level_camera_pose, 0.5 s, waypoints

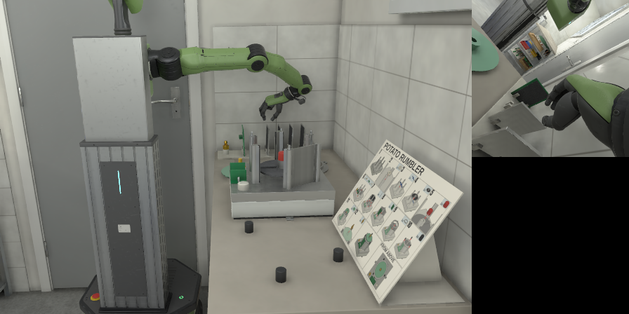R 144 419 1951, -24 89 38, -97 -23 -7, 22, tips 15 28 124, 24 65 125, 6 65 125, -10 40 66. Base. Camera 1360, -1 30 95, 100 2 0
R536605738476589538403477493022t500500500i500500500m500500500r500500500 B500500500

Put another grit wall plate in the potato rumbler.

R536617738486590540401485498022
